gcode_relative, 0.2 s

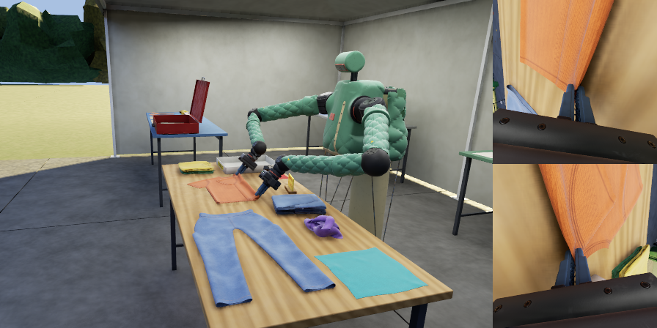R 713 -149 25, 64 0 -77, 77 0 64, 4. L 716 233 25, 64 0 -77, -77 0 -64, 4. Base. Camera 1311 1872 644, -30 -92 -25, -95 30 3

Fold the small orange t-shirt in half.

T1 G91 G1 X0.3 Y-0.2 Z-0.4 A0.0 B0.0 C0.0 S26.4
T2 G91 G1 X-0.4 Y0.4 Z0.3 A-0.1 B0.2 C0.0 S26.2
